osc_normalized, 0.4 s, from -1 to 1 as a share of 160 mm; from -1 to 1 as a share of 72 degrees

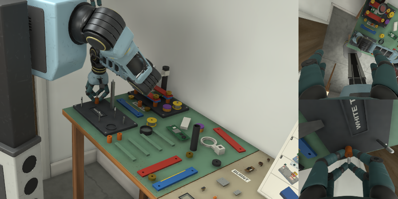R 414 46 37, 13 17 -98, -75 66 2, 11, tips 19 -12 130, 19 15 130, -19 5 130, -19 -5 130. L 397 108 439, 0 0 -100, 0 -100 0, 112, tips 19 66 131, 19 -66 131, -19 -66 131, -19 66 131. Base. Camera -737 -825 759, 79 42 -45, 50 -86 8

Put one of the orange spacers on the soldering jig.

[0.000, 0.000, 0.000, 0.000, 0.000, 0.000, 0.62, 0.000, -0.144, 0.046, 0.000, 0.208, 0.088, 0.000, 0.205, 0.096, 0.000, -0.204, 0.096, 0.000, 0.000, 0.000, 0.000, 0.000, 0.000, -1.00, 0.000, 0.000, 0.000, 0.000, 0.000, 0.000, 0.000, 0.000, 0.000, 0.000, 0.000, 0.000, 0.000, 0.000, 0.000]
